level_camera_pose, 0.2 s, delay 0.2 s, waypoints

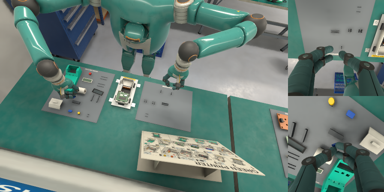R -346 709 358, 3 100 2, -93 4 -35, 0, tips 0 -6 144, 12 7 146, -12 4 145. L 188 593 373, 0 100 0, -98 0 20, 12, tips 0 15 146, 12 -14 147, -12 -14 147. Base. Camera 761, 7 89 46, 100 -8 0
R414677340503600502407504465000t500500500i500500500m500500500 L547648343500600500402500520012t500500500i500500500m500500500 B500500500

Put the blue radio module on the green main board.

R436672342503600502401503490000t500502499i500497499 L547648343500600500402500520011m500501500 B500501500
